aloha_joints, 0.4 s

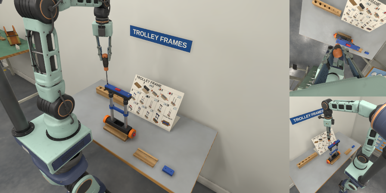R joints -6 0 7 99 0 81 -24, 408 83 547, 0 0 -100, 59 -81 0, 31. Torso joints 436. Base. Camera -261 -598 974, 69 41 -60, 55 -83 6
[-0.097, 0.007, 0.121, 1.726, -0.002, 1.410, -0.412, 0.22, 0.436, 0.000, 0.000, 0.000]

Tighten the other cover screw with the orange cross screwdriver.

[-0.101, 0.009, 0.120, 1.724, -0.002, 1.411, 0.163, 0.15, 0.436, 0.000, 0.000, 0.000]
